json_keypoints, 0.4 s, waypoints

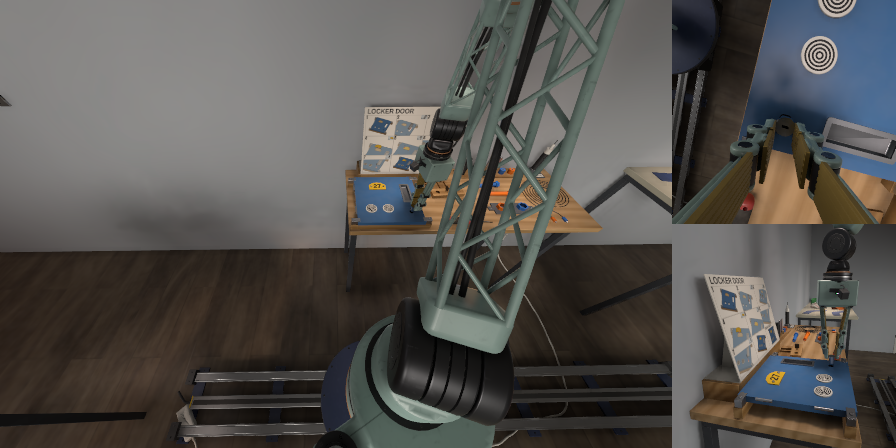R 477 -444 100, 0 -1 -100, 94 -33 0, 23. Base. Camera 47 174 774, 56 -30 -77, -47 -88 0
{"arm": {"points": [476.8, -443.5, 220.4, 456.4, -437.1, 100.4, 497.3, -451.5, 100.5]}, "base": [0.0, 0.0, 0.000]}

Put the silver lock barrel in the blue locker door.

{"arm": {"points": [477.6, -443.9, 206.9, 461.5, -438.8, 86.8, 493.9, -450.6, 86.9]}, "base": [0.0, 0.1, 0.000]}
